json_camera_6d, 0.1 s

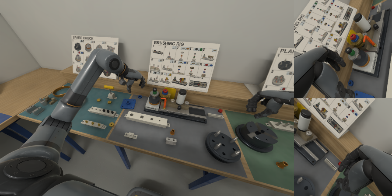R 444 58 403, 0 75 67, 9 -66 74, 16, tips 17 31 123, 25 63 124, 6 63 125, -13 40 67. L -65 -59 565, -8 60 80, -80 43 -41, 60, tips 17 -8 124, 27 -85 124, 6 -85 124, -13 -40 66. Base. Head 15 42. Camera 1400, 0 -74 -67
{"right": {"position": [0.444, 0.058, 0.403], "rotation": [-0.996, -0.061, 0.069, 0.092, -0.664, 0.742], "gripper": 0.016, "thumb": [0.017, 0.031, 0.123], "index": [0.025, 0.063, 0.124], "middle": [0.006, 0.063, 0.125], "ring": [-0.013, 0.040, 0.067]}, "left": {"position": [-0.065, -0.059, 0.565], "rotation": [0.590, 0.671, -0.449, -0.803, 0.434, -0.408], "gripper": 0.060, "thumb": [0.017, -0.008, 0.124], "index": [0.027, -0.085, 0.124], "middle": [0.006, -0.085, 0.124], "ring": [-0.013, -0.040, 0.066]}, "base": [0.000, 0.000, 0.000], "head": [0.262, 0.734]}

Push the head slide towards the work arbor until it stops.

{"right": {"position": [0.444, 0.058, 0.403], "rotation": [-0.996, -0.060, 0.070, 0.092, -0.664, 0.742], "gripper": 0.016, "thumb": [0.017, 0.030, 0.124], "index": [0.025, 0.063, 0.124], "middle": [0.006, 0.063, 0.124], "ring": [-0.013, 0.040, 0.067]}, "left": {"position": [-0.118, -0.064, 0.556], "rotation": [0.714, 0.560, -0.420, -0.696, 0.505, -0.510], "gripper": 0.061, "thumb": [0.017, -0.008, 0.124], "index": [0.027, -0.085, 0.124], "middle": [0.006, -0.086, 0.124], "ring": [-0.013, -0.040, 0.066]}, "base": [0.000, 0.000, 0.000], "head": [0.262, 0.734]}
